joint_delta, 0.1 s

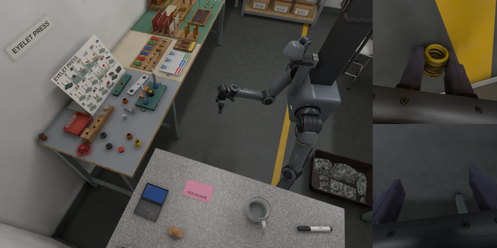R joints 18 -7 -7 92 -13 -111 21, 516 -138 445, 0 0 -100, 0 100 0, 94. L joints -5 29 -38 21 0 -9 86, 108 576 21, 8 35 -93, -70 68 20, 32. Torso joints 22. Base. Camera 537 1040 1919, 13 -55 -83, -98 -17 -4

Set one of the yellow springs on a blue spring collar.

R498499499502500500501500 L432550519646500431517490 B500500500
